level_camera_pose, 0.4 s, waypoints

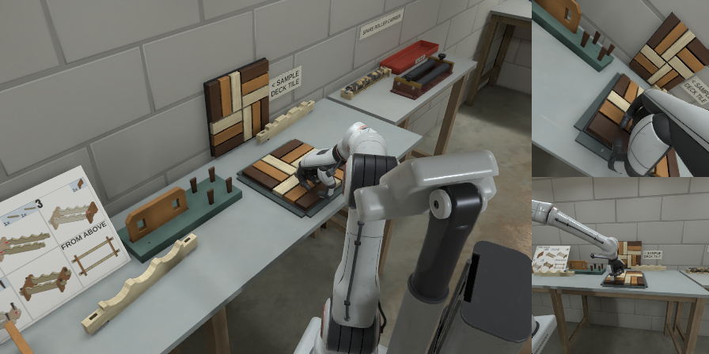R 151 906 1090, 3 100 3, -73 0 69, 13, tips 24 41 154, 25 90 157, 9 62 105, -14 57 94, -30 55 85. Base. Camera 1787, 0 61 79, 100 1 0
R538726523503600503427500569013t500500500i500500500m500500500r500500500l500500500 B500500500

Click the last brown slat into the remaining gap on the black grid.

R539728523500600500427500568010t501503500i500497499m500500501r499500500l500501499
